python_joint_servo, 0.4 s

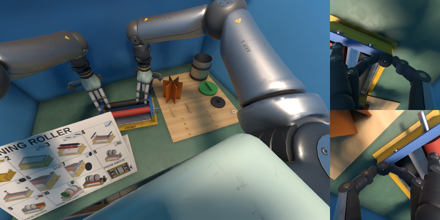R joints 108 23 -118 80 -72 22 12, 605 -169 921, -4 2 -100, -70 72 4, 21, tips 0 -23 145, 23 85 142, 0 16 146, -23 88 141. L joints 106 -3 -135 48 -66 44 -33, 671 79 920, -6 0 -100, 100 5 -6, 21, tips 0 21 144, 23 -84 143, 0 -18 147, -23 -85 142. Torso joints 697. Base. Head -27 54. Camera 123 -33 1414, 52 -27 -81, -45 -89 0
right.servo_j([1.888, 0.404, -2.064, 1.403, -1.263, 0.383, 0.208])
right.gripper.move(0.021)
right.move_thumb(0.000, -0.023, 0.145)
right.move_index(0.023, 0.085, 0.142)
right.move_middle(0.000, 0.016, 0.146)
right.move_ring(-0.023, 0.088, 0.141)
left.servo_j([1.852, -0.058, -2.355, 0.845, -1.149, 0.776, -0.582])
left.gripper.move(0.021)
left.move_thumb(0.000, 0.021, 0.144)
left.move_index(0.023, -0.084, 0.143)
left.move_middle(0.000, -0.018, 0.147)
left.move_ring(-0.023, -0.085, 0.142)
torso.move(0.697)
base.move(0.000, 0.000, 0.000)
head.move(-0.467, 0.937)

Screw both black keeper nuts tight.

right.servo_j([1.871, 0.444, -2.022, 1.427, -1.267, 0.350, 0.959])
right.gripper.move(0.006)
right.move_thumb(0.000, -0.009, 0.141)
right.move_index(0.023, 0.080, 0.144)
right.move_middle(0.000, 0.000, 0.139)
right.move_ring(-0.023, 0.082, 0.143)
left.servo_j([1.863, -0.081, -2.372, 0.855, -1.156, 0.759, -1.325])
left.gripper.move(0.007)
left.move_thumb(0.000, 0.008, 0.140)
left.move_index(0.023, -0.082, 0.144)
left.move_middle(0.000, 0.002, 0.138)
left.move_ring(-0.023, -0.086, 0.141)
